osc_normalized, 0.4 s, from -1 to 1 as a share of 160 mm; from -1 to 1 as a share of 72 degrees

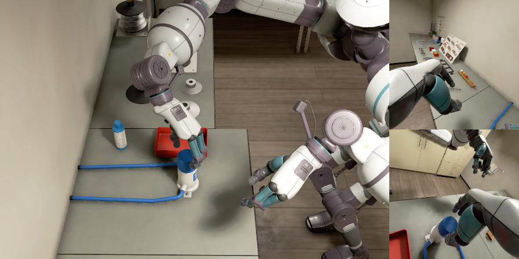R 754 180 151, 0 1 -100, -48 88 1, 69, tips 22 14 154, 30 103 155, 6 104 155. L 645 425 248, 60 -33 -73, -49 -87 -1, 26, tips 22 -26 153, 22 -91 155, 8 -55 93. Camera 898 1057 1114, -13 -70 -70, -98 20 -1

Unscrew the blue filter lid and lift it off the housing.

[0.002, 0.001, -0.184, 0.000, 0.000, 0.000, -0.08, 0.001, -0.019, 0.000, 0.000, -0.025, 0.000, 0.000, -0.015, 0.000, 0.001, 0.000, 0.000, 0.000, 0.000, 0.000, 0.55, 0.000, 0.000, 0.000, 0.000, 0.000, 0.000, 0.000, 0.000, 0.000]
